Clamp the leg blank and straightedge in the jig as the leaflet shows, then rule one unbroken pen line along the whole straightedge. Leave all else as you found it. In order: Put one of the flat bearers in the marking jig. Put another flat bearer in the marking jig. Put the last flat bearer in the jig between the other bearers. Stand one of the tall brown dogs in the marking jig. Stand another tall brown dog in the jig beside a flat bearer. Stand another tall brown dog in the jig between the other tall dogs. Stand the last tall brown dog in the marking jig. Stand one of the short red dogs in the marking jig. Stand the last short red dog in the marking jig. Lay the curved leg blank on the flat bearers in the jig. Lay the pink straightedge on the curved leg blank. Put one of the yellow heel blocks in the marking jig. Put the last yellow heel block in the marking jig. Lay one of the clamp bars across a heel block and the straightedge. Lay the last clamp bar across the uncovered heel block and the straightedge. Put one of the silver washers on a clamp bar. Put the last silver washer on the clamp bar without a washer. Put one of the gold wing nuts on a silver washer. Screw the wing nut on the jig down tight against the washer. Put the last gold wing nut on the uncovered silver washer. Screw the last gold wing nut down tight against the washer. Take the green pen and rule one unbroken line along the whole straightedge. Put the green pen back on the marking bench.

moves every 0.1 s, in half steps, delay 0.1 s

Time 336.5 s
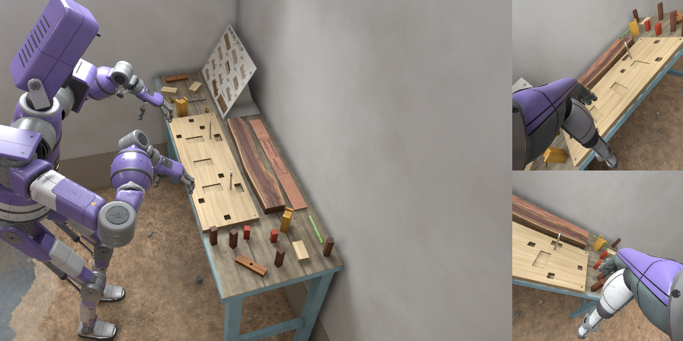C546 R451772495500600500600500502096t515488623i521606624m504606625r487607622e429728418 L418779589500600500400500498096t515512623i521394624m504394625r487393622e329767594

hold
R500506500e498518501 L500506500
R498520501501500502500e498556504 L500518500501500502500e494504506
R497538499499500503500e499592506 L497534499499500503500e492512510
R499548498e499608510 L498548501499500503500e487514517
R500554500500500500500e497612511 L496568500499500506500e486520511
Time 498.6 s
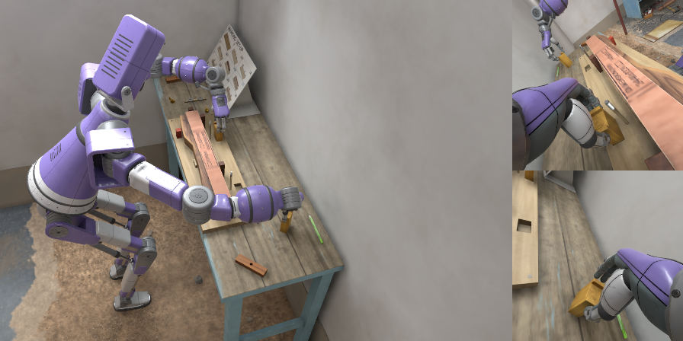C546 R552807499500600500535500594058t515511624i523584625m506584625r490540566e476754459 L480806615500600501465499594042t515482624i524425626m506425625r490458556e405763659

hold
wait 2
Rt500506500i500495500m500495500 L500502500t501488498i499506499m500506499
Lt500501500i500501500m500501500
Ri500495500m500495500 Li500499500m500499500
Rt500504500i500495500m500495500 Lt500501500i500498500m500498500
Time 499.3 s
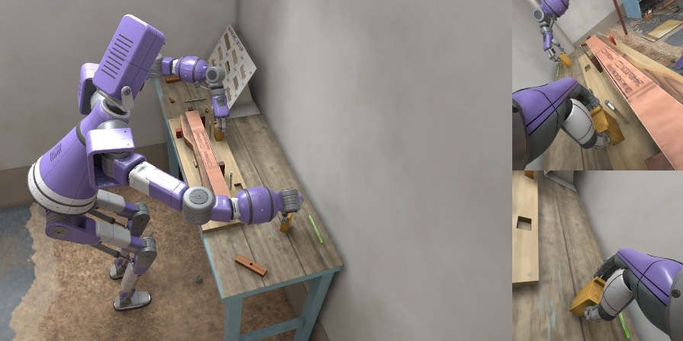C546 R552808499500600500535500594050t515514624i523580625m506580625r490540567e476754459 L480806615500600501465499594045t515484624i524425626m507424625r490458556e404763659

Rt500504500i500495500m500495500 Lt500501500i500498500m500498500
Ri500495500m500495500 Lt500502500i500497500m500497500
Rt500505500i500499500m500499500r500500499 Lt500507500i500492500m500492500r500501504
Rt501514498i500495499m500496498r500500497 Lr500502506
Rt502523495i499491498m500492497 Lr500502506
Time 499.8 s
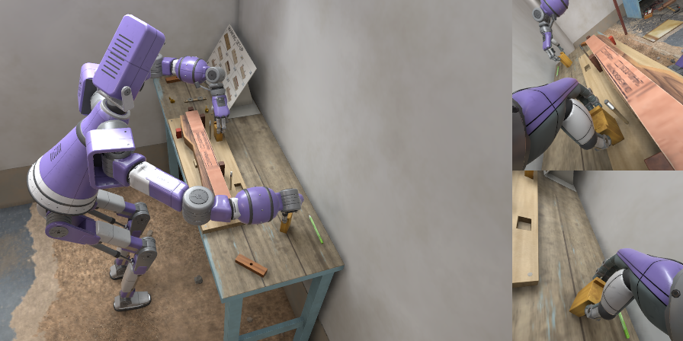C546 R552808499500600500535500594045t515516624i524576625m506576625r490540566e476754459 L480807615500600501465499594057t515489625i524417626m507417625r490458558e404763659

Rt502522495i499489498m500490497r500500497 Lr500501505
R498492501t502523495i499487498m499488497r500500497 Lr500500504
R496478505501498502500r500500497 L500498500
R483464515500492500500r500500497
R466458533500486500500i499488498r500500497 L500498500
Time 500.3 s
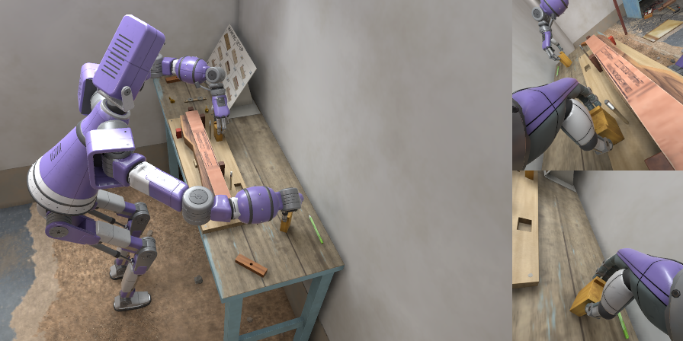C546 R551805500500600500534500594042t515518624i524576625m506576625r490540561e475753458 L480806615500600501465499594062t515492624i524415626m507415625r490460566e405763659

R447460547500478500500e492478479 L498490501
R433470560500470500500r500501497e491482482 L498472504500498500500
R426480567500466500500e492490486 L493454511500492500500
R420490572501466502500e496500493 L486440523500480500500
R418496574501466502500t501523495r500501499e499500498 L480442536500470500500
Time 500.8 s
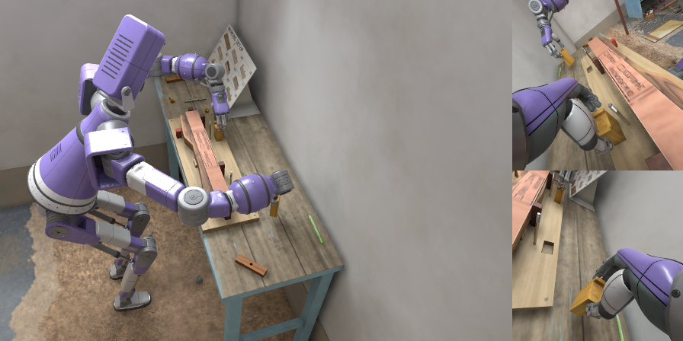C546 R536797514501600500511500599042t515518624i524576625m506576625r490541557e473750454 L479800617500600501462499592062t515492624i524415626m507415625r490460566e402759661

R420500572501466502500e502500503 L474458546500464500500
R420498572500464500500 L472474550500460500500
R422500571501466502500 L472486550500458500500
R428500566501468502500 L472494550500460500500
R437500558501472502500 L473498552500460500500
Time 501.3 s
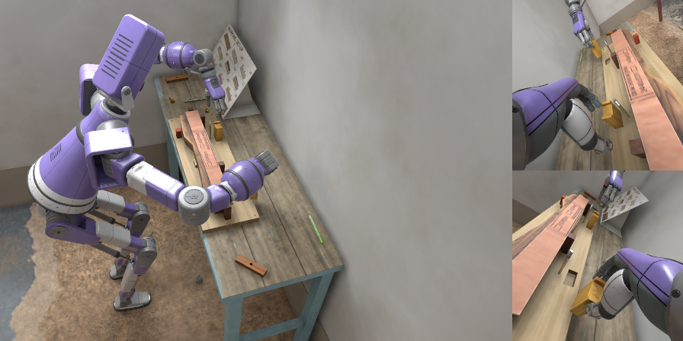C546 R516797532500600500481500598042t515518624i524576625m506576625r490542556e474750457 L472791629500600501433499574062t515492624i524415626m507415625r490460566e386755665

R452498544500478500500 L472500550500460500500
R465500531500484500500e510494517 L472500550500460500500
R478500518 L472500550500460500500e443480502
L472500550500460500500e448482499
R498498501501498502500 L471498553500458500500
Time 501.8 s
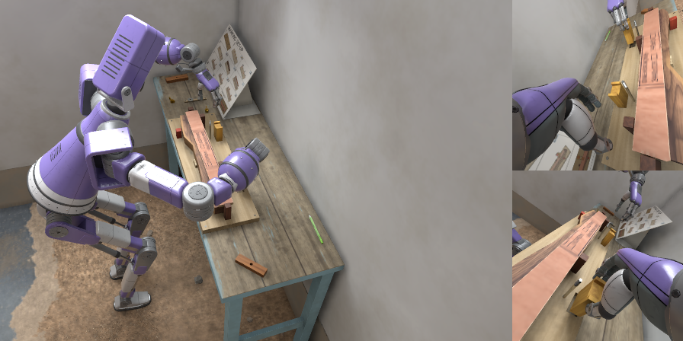C546 R506797541500600500466500594042t515518624i524576625m506576625r490542556e476749459 L465791642500600501411499546062t515492624i524415626m507415625r490460566e371751666

L472502550500460500500
R501500502500500500500 L472500550500460500500
L472500550500458500500
L472500550500460500500
L472502550500460500500
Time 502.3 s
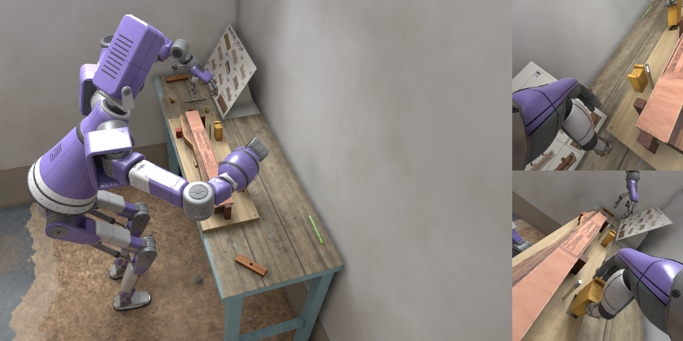C546 R506797541500600500466500594042t515518624i524576625m506576625r490542556e476750460 L458791655500600500401500510062t515492624i524415626m507415625r490460566e360749665

L472500550500460500500
L472500550500460500500
L472500550501460502500
L472500550501460502500
L472500550500458500500
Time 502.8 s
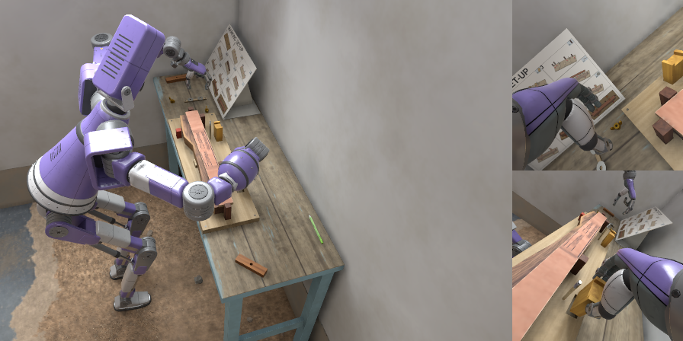C546 R506797541500600500466500594042t515518624i524576625m506576625r490542556e476750460 L451791668499600500403499475062t515492624i524415626m507415625r490460566e352747663

L472500550500458500500
L472500550500460500500
L473500552500460500500
L471500553501460502500
L470500551501460502500
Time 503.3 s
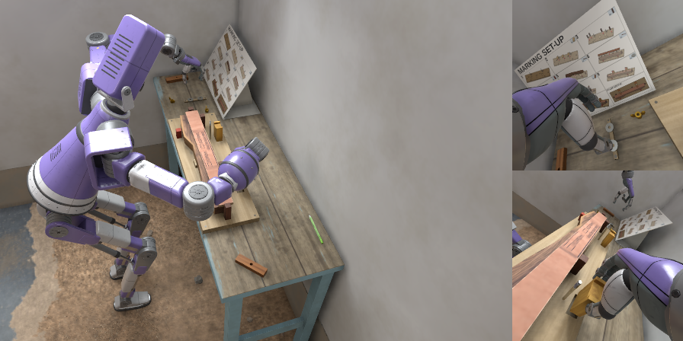C546 R506797541500600500466500594042t515518624i524576625m506576625r490542556e476750460 L444791681500600499419499441062t515492624i524415626m507415625r490460566e349746662

L471500548502460499500
L474500549502460499500
L472500550500458500500
L474500549501460502500
L472500550501460502500
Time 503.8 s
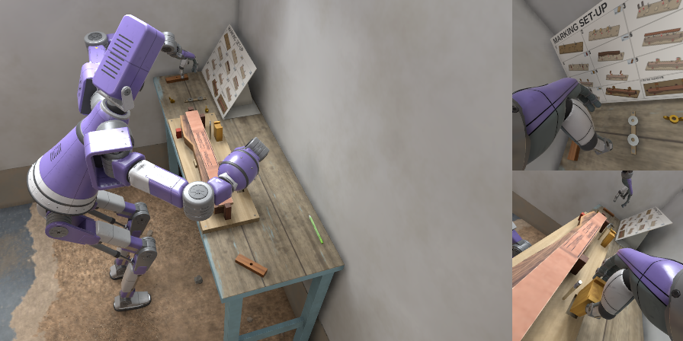C546 R506797541500600500466500594042t515518624i524576625m506576625r490542556e476750460 L437791695500600499445499416062t515492624i524415626m507415625r490460566e348746662

L472500550500460500500
L472500550500460500500
L472500550501458502500
L472500550501458502500
L473500552500458500500
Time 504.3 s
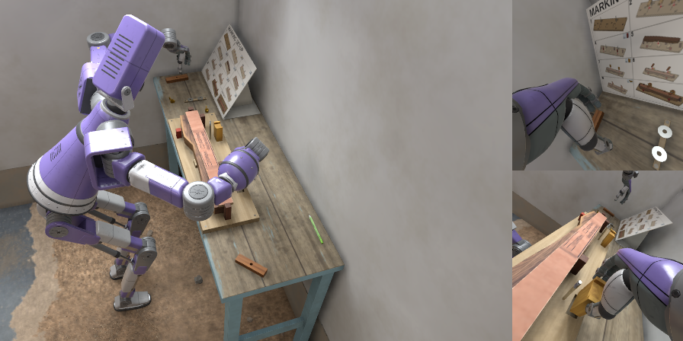C546 R506797541500600500466500594042t515518624i524576625m506576625r490542556e476750460 L430791708500600499479499402062t515492624i524415626m507415625r490460566e352747663

L472502550502460499500
L472506550502460499500
L472512550501460502500
L472524550501460502500
L474544549500462500500
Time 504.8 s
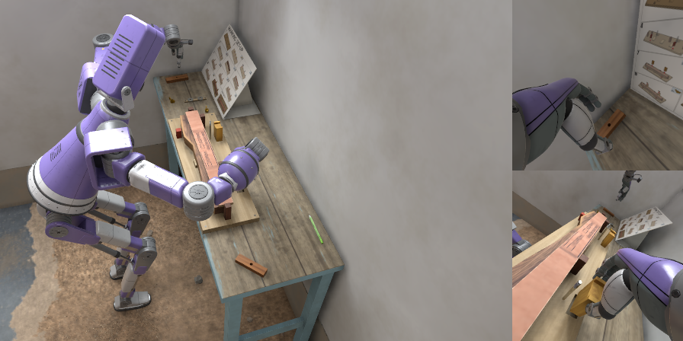C546 R506797541500600500466500594042t515518624i524576625m506576625r490542556e476750460 L423793721500600499515499401062t515492624i524415626m507415625r490460566e358749664

L474570546500462500500
L480586536501470502500e529516506
L488590522503482501500e520514502
L493574511502490499500e515510502
L496558505e513510502
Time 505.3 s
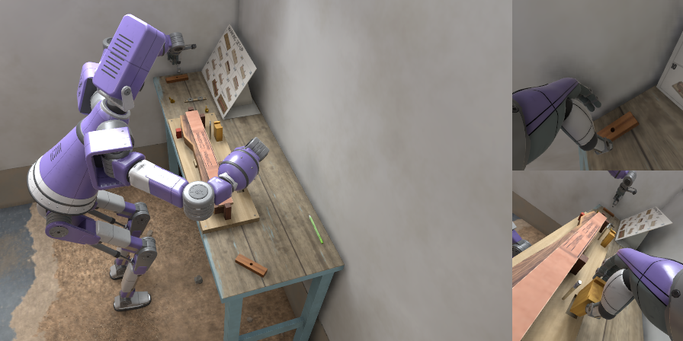C546 R506797541500600500466500594042t515518624i524576625m506576625r490542556e476750460 L418812730500600500540500408062t515492624i524415626m507415625r490460566e365753665

L499532503e507508500
R500500500
hold
hold
Rt502523495i498487498m500489498r500501500
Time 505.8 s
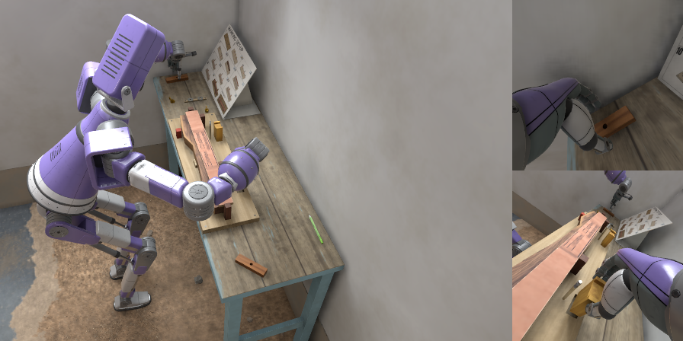C546 R506797541500600500466500594042t515518624i524576625m506576625r490542556e476749460 L417818730500600500541500409062t515492624i524415626m506416625r490460566e366754665

R500502500 Lm500498500
R498506501500498500500
R498510501
R498512501498498501500
R500510500498498501500
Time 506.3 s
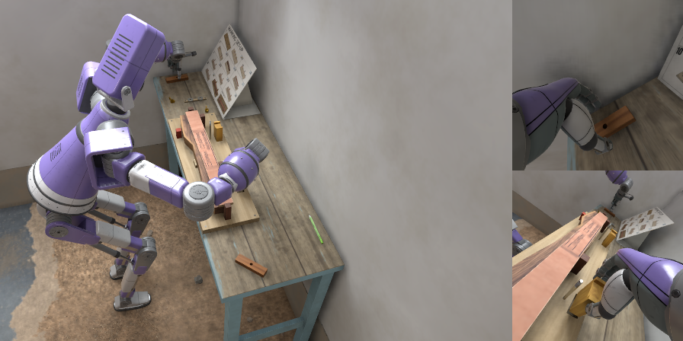C546 R506799541500600500465500594042t515518624i523576626m506576625r490543556e476750460 L417818730500600500541500409062t515492624i524415626m506415625r490460566e366754665

R500510500 Lm499498500
R500510500
R500512500 L498500501m500497500
R500512500
R500512500
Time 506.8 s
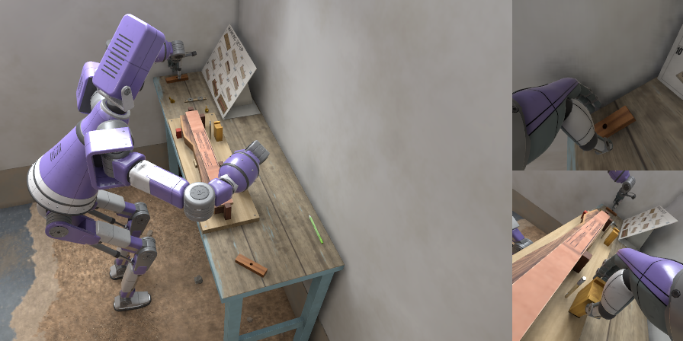C546 R506802541499600499464501593042t515518624i523576626m506576625r490543556e476752460 L418818730500600500541500409062t515492624i524415626m506415626r490460566e366754665

R500510500
R500510500
R500510500 Lm500498499
R500512500
R500512500
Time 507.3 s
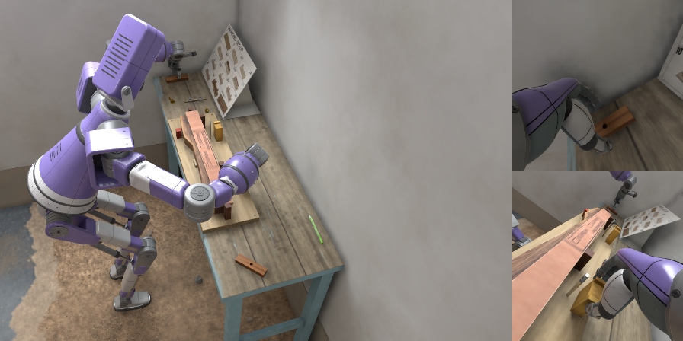C546 R506804541499600499464500593042t515518624i523576626m506575625r490543556e476753460 L418818730500600500541500409062t515492624i524415626m506415625r490460566e366754665

R500512500
R500508500
hold
Lm500497500
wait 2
L497514502t500494500i500505500m500504500
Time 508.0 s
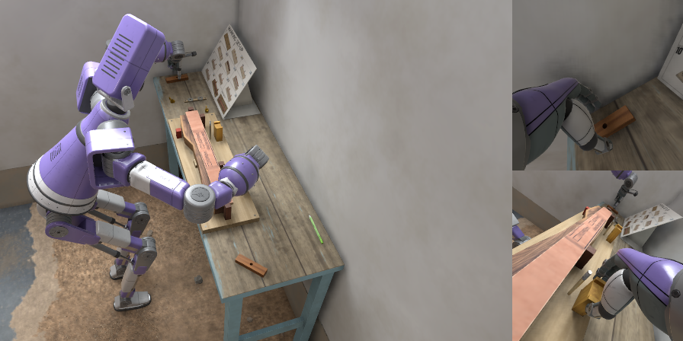C546 R506806541499600499464500593042t515518624i523576626m506575625r490543556e476753460 L418818730500600500541500409062t515492624i524415626m506415625r490460566e366754665

L496528500498498501500t500490500i500510500m500505500
L496536500t500495500i500504500m500505500
L499530498t500496500i500505500m500505500
R500502500 L499518498500500500500t500497500m500505500
Lt500498500m500501500
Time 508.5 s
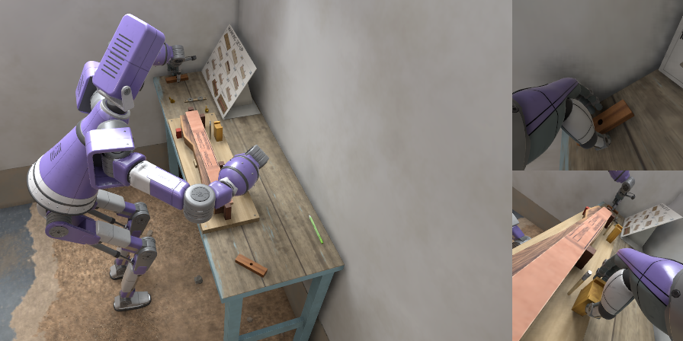C546 R506806541499600499464500593042t515518624i523575626m506575625r490543556e476753460 L417825730500600499542500409045t515483625i524424626m506423625r490460566e367756665

Lt500490498i500506499m500504499r500500498
Lt500498500i500501500m500501500r500500501
Rt501517497i500491498m500492498 Li500503500m500502500r500500501
Rt500506499i500497499m500497499 Lt500498501i500505500m500504501
Rt500499500i500501500m500501500
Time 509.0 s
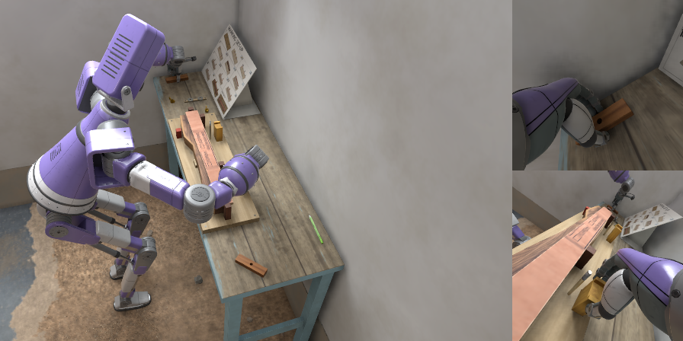C546 R506806541499600499464500593043t515517624i523576625m506576625r490543556e476754460 L417825730500600500542500409036t515479624i524429625m506426625r490460566e367756665

Rt500499500i500501500 Lt500495500i500505500m500505500
Rt500499500i500502500m500502500 Lt500495500i500505500m500505500
Rt500498500i500502500m500502500 Lt499500500i500505500m500505500
Rt500495500i500505500m500506500r500499502 Li500500499m500505500
Rt500493500i500507500m500508500r500499505 Lm500505500
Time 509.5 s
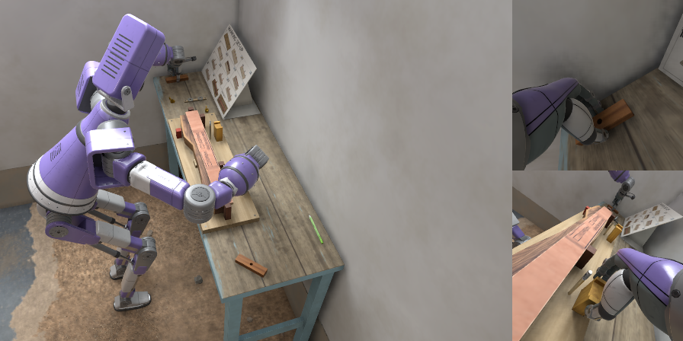C546 R506806541499600499464501593051t515513624i523579625m506580625r490543556e476754460 L417825730500600500542500409028t515477625i524434626m506434626r490460566e367756665

Rm500506500r500497506 Lt500496499i500502499m500501499
Rr500498506 Lt501487497i499507499m500503498r500500499
Rr500499505 Lt502479494i499510498m500507496r500500497
Lt502475493i498512497m499511496
Ri501500500 L500496500r500500497
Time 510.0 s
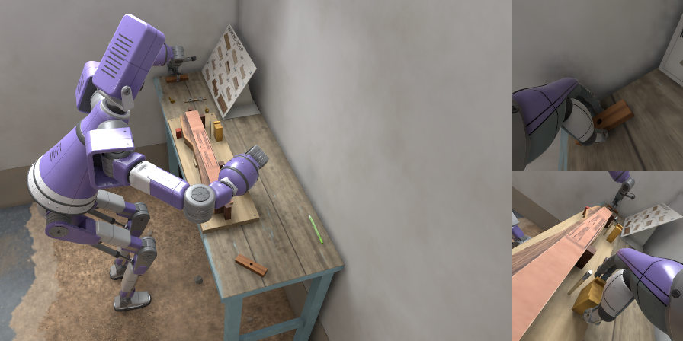C546 R506806541499600499464501593062t515508624i523585625m506585625r490540565e476754460 L417825730500600500542500409025t515475624i524435625m506434625r490460564e367756665

R500498500r500500501 L502482499i498512496r500500497
L502464499t503477493r500500497
L503440493i499513496r500500497
R500496500 L504420488
R500482500 L511406477r500499497
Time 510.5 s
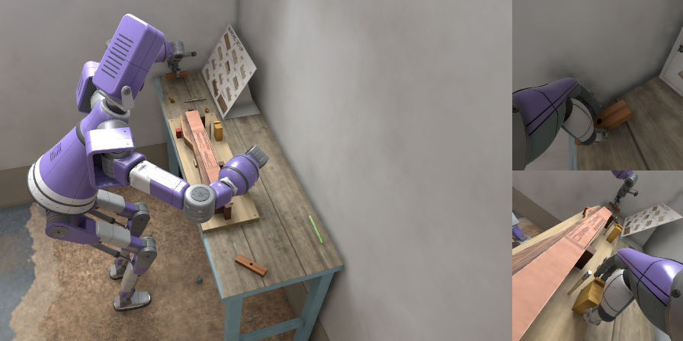C546 R506806541499600499464501593062t515508624i524585625m506585625r490540566e476753460 L417813729500600500542500409024t515475624i524436625m506435625r490460559e364753665

R500466500 L516402465
R501442494500502500500 L526408447
R502426485500504500500 L534418432500502500500r500499499
R508432455500512500500e481470465 L538438420
R513448426500522500500e464476442 L543454410498502501500
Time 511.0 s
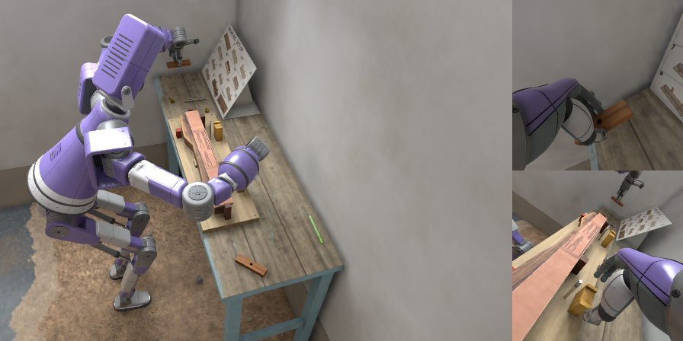C546 R507792538500600499468501595062t515508624i524585625m506585625r490540566e475748457 L424791714500600500541500409024t515475624i524436625m506435625r490458557e363750665

R518470402500528500500e452488429 L547468401498502501500
R519488397500530500500e448496431 L549480400r500499499
R517500405500528500500 L543492410498502501500e531496505
R516502415500526500500 L541500418e533484503
R515500418500524500500 L541502421497502499500
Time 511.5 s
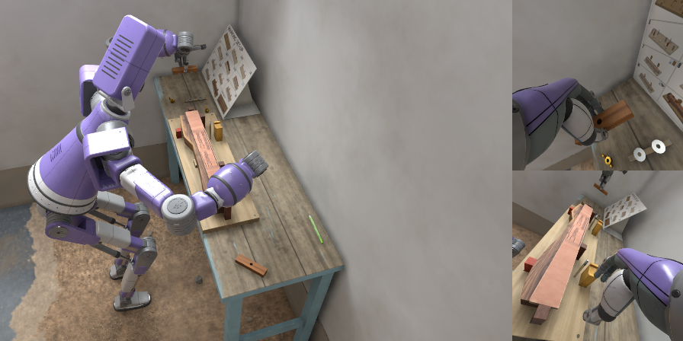C546 R511788513500600500492500600062t515508624i524585625m506585625r490540566e462746441 L435786691500600500540500408024t515475624i524436625m506435625r490457556e370749666

R516502408498526501500 L544504412
R520500394500530500500 L547502401500502500500
R521500389500532500500e469504472 L546496399500502500500e561434493
R519500392500532500500 L546498399498502501500e570442488
R519500390499532498500 L549500397498502501500e577450483
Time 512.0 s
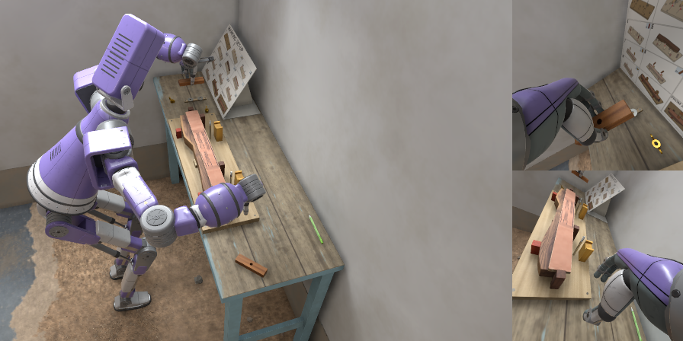C546 R515788487499600500518500598062t515508624i524585625m506585625r490540566e449747431 L446786666500600500538500407024t515475624i524436625m506435625r490457556e384737665

R517500391499532498500 L548502398498502501500e582462478
R520498391500532500500 L549498397e586452468
R519510397500530500500 L549500400498502501500e585446459
R516534408500526500500 L549500400e587450451
R512562424500522500500 L549502397500502500500e588456444
